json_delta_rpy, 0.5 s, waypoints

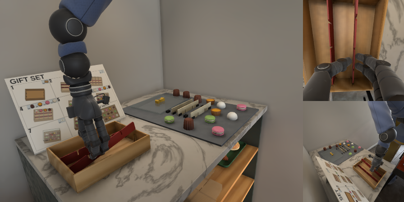R 393 -648 914, -5 6 -100, -54 84 8, 8, tips 0 -16 176, 15 15 178, -15 15 177. Base. Camera 308 -107 1225, -18 -94 -30, -98 21 -6

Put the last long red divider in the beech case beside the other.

{"arm": {"position": {"x": -0.1, "y": 0.0, "z": -4.0}, "grip": 0.07, "thumb": {"thumb_x": 0.0, "thumb_y": -1.0, "thumb_z": 1.0}, "index": {"index_x": 0.0, "index_y": 0.1, "index_z": 0.0}, "middle": {"middle_x": 0.0, "middle_y": 0.8, "middle_z": 0.0}}}
